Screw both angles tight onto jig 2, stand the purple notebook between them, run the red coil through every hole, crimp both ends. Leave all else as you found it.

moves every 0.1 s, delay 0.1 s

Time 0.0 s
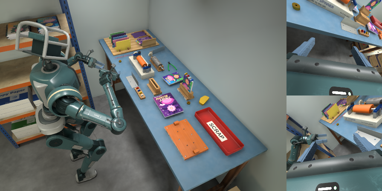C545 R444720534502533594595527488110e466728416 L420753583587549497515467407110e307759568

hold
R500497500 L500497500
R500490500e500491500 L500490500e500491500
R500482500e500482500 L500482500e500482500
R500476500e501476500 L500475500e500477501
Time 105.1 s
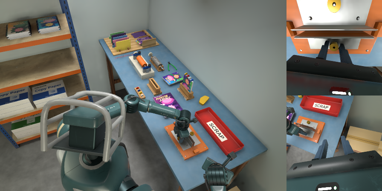C545 R586714350538576552581501441040e561700251 L558764416500600500540500408032e485699431

L500500500500440500500
L500500500500440500500
L500500500500440500500
L500500500500439500500
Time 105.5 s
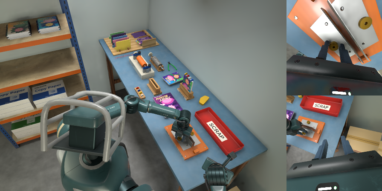C545 R586714350538576552581501441040e561700251 L558764416500600500596500471032e485700431

L500500500500439500500e499506499
L500500500500440500500
L500501500500441500500
L500500500500447500500
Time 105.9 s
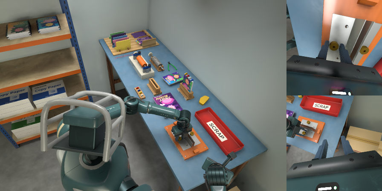C545 R586714350538576552581501441040e561700251 L558764416500600501584500554032e484702431

L500500500500458500468
L500500500500484500500
L500500500500511500500
L500500500500536500500
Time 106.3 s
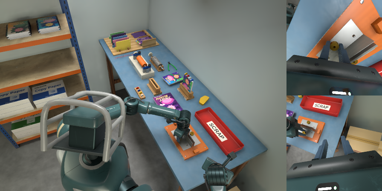C545 R586714350538576552581501441040e561700251 L558764416500600500566500575025e484702431

L500500500500551500500
L500500500500558500500
L500500500500560500500
L501500500500560500500
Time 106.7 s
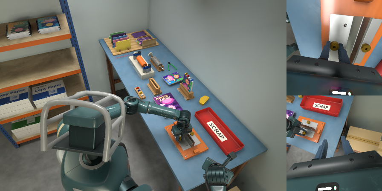C545 R586714350538576552581501441040e561700251 L558765416500600500600500505024e484701431

L501500501500560500500
L501500501500560500500
L501500500500560500500
L501500500500560500500
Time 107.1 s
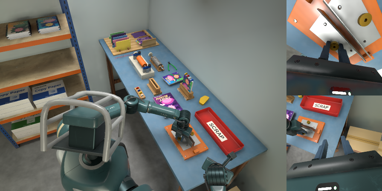C545 R586714350538576552581501441040e561700251 L557765416500600500569500427024e484700431

L502500500500560500500
L502500500500560500500
L502500500500560499500
L502500500500560499500
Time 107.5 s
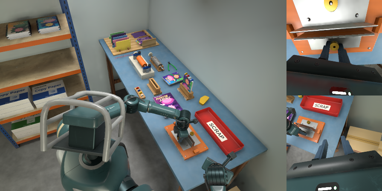C545 R586714350538576552581501441040e561700251 L557765416499600500489500401024e485699431

L502500499500560499500
L502500499500560499500
L502500499500560500500
L502500499500561500500
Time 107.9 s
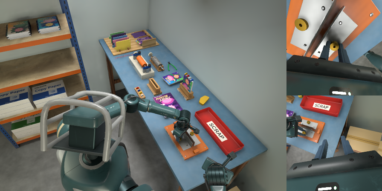C545 R586714350538576552581501441040e561700251 L557765416499600501417500444024e485698431

L502500499500561499500
L501500498500560500500
L501500498500560500500
L501500498500560500500
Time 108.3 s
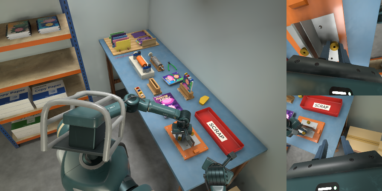C545 R586714350538576552581501441040e561700251 L558765416500600501404500527024e485697431

L501500498499560500500
L501500498499560500500
L500500499500559500500
L500500499500555500500
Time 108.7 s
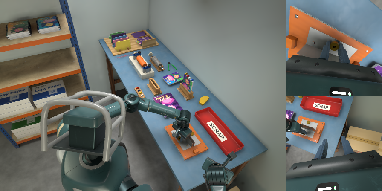C545 R586714350538576552581501441040e561700251 L558765416500600501458500591024e485697432

L500500499500548500500
L500500499500530500500
hold
hold
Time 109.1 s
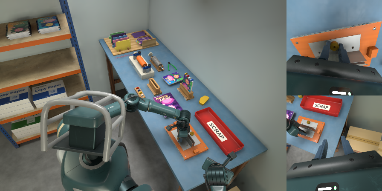C545 R586714350538576552581501441040e561700251 L558765416500600500502500600024e485697432

hold
L500500499500491500510
L500500499500478500508
L500500500500461500500
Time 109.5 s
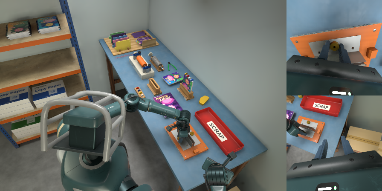C545 R586714350538576552581501441040e561700251 L558765416500600500488500599033e485697431

L500500501500448500500
L500500501500442500500
L500500500500440500500
L500500500500439500500
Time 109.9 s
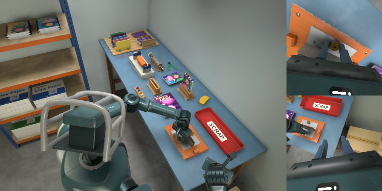C545 R586714350538576552581501441040e561700251 L558765416500600501421499561032e485697431

L500500500500439500500
L500500500499440500500
L500500500499440499500
L500501500500439500500
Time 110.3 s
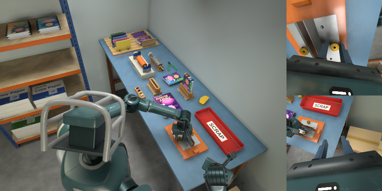C545 R586714350538576552581501441040e561700251 L558765416500600500402500478032e485698431

L500501500500439500500
L500500500500440500500
L500499500500440500500
L500500500500440500500
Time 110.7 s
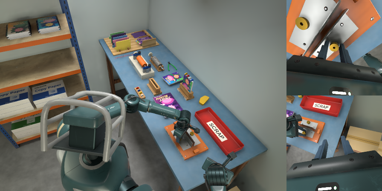C545 R586714350538576552581501441040e561700251 L558765416500600500455500411032e485698431

L500500500500440500500
L500500500500440500500
L500500500500439500500
L500500500500439500500
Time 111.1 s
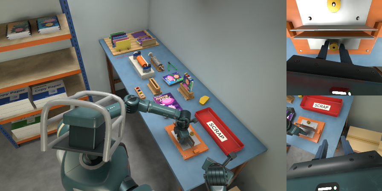C545 R586714350538576552581501441040e561700251 L558765416500600500539500408032e485699431

L500500500500440500500
L500500500500440500500
L500500500500440500500
L500500500500440500500
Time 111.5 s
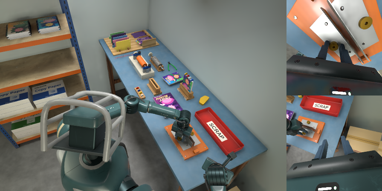C545 R586714350538576552581501441040e561700251 L558765416500600500596500471032e485700431

L499500500500439500500
L500500500500439500500
L500500501500441500500
L500500500500447500500
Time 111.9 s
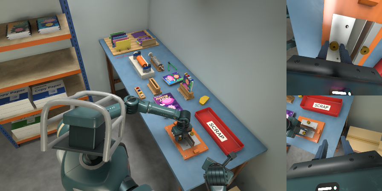C545 R586714350538576552581501441040e561700251 L558765416500600500584500554032e484701431

L500501500500458500468
L500500500500484500500
L500500500500511500500
L500500500500536500500
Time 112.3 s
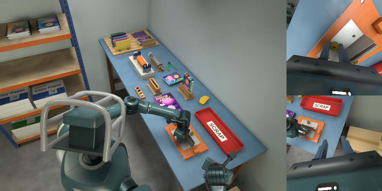C545 R586714350538576552581501441040e561700251 L558765416500600501566500575025e484701431

L500500500500551500500
L500500500500558500500
L500500500500560500500
L501500500500560500500
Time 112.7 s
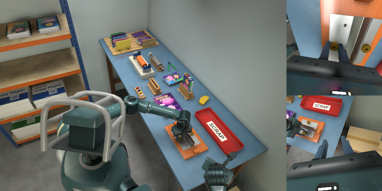C545 R586714350538576552581501441040e561700251 L558765416500600500600500505025e484700431

L501500500500560500500
L501500500501560500500
L501500500501560500500
L501500500500560500500
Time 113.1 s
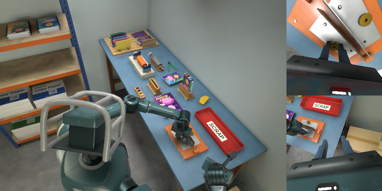C545 R586714350538576552581501441040e561700251 L557765416500600501569501428025e485699431

L502500500500560500500
L502500500500560500500
L502500500500560500500
L502500500500560499500
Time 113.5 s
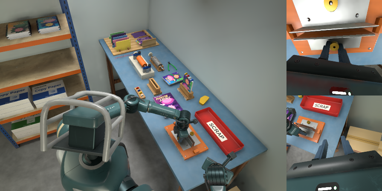C545 R586714350538576552581501441040e561700251 L557765416499600501489500401025e485698431

L502500499500560499500
L502500499500560500500
L502500499500561500500
L502500499500561500500
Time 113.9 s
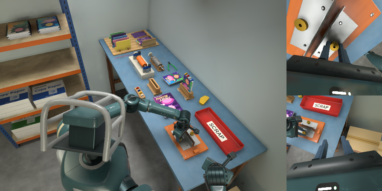C545 R586714350538576552581501441040e561700251 L557765416499600501417500444025e485698431

L502500499500560500500
L501500498500560500500
L501500498500560500500
L501500498500560500500
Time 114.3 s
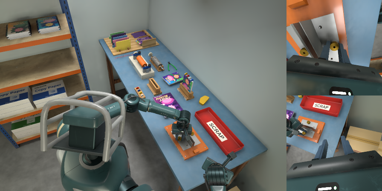C545 R586714350538576552581501441040e561700251 L558765416500600501404500527025e485697432

L501500498500560501500
L501500498500560501500
L501500499500560500500
L500500499500555500500
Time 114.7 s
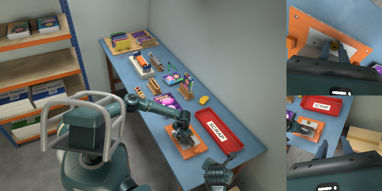C545 R586714350538576552581501441040e561700251 L558765416500600501458499591025e485697431

L500500499500548500500
L500500499500529500500
L500500499500511500500
hold
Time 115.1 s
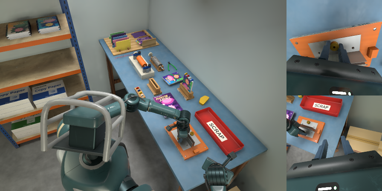C545 R586714350538576552581501441040e561700251 L558765416500600500502500600025e485696431

hold
L500500499500490500510
L500500499500478500508
L500500499500462500500
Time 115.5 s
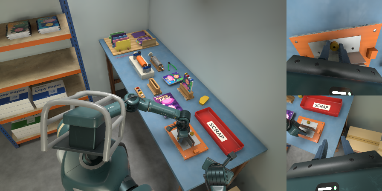C545 R586714350538576552581501441040e561700251 L558765416500600500487500599033e485696431

L500500501500448500500
L500500501500441500500
L500500500500440500500
L500500500500440500500
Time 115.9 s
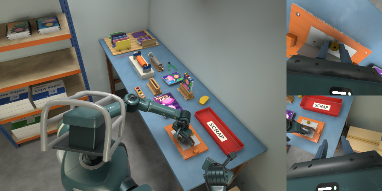C545 R586714350538576552581501441040e561700251 L558765416500600501420500560033e485697431

L500500500500440500500
L500500500500440500500
L500500500500439500500
L500500500500439499500
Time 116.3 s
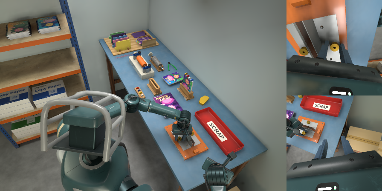C545 R586714350538576552581501441040e561700251 L558765416499600501403500478033e485697431

L500500500500440499500
L500500500500440500500
L500500501499439500500
L500500500500439500500
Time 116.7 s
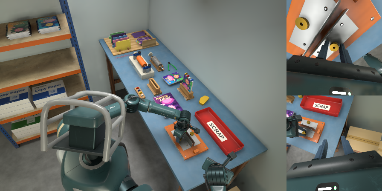C545 R586714350538576552581501441040e561700251 L558765416500600500455500411033e485698431

L500500500500440500500
L500500500500440500500
L500500501500440499500
L500500500500440499500
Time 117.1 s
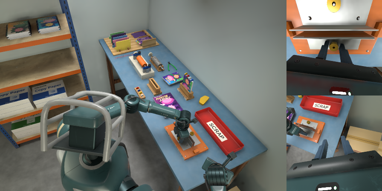C545 R586714350538576552581501441040e561700251 L558765416500600500539500408033e485699431

L500500500500440500500e499506499
L500500500500439500500
L500501500500439500500
L500500500500440500500
